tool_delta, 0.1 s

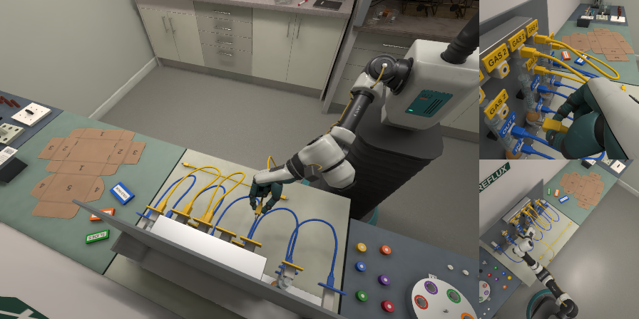R 34 563 230, -25 80 -54, -93 -4 37, 3, tips 17 35 124, 16 60 125, 7 45 62, -10 43 55, -22 42 51. Base. Camera 1679, -3 82 57, 100 4 0

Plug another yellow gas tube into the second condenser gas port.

R515510536502497505497t503528488i504472487m500500500r500500500l501500500 B500500500
